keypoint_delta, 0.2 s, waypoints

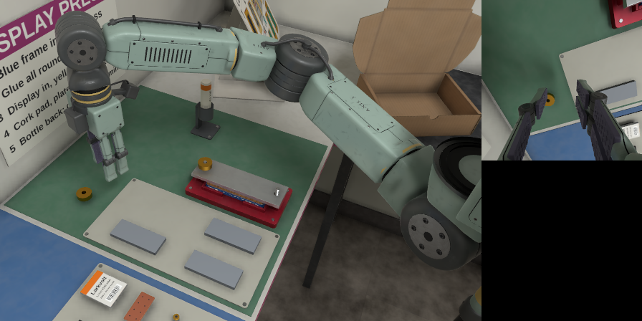R -215 573 580, 1 100 -1, 74 -1 -68, 43. Base. Camera 661, 4 69 72, 100 -6 0

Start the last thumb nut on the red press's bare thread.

R467515490485500479511501524 B500500500
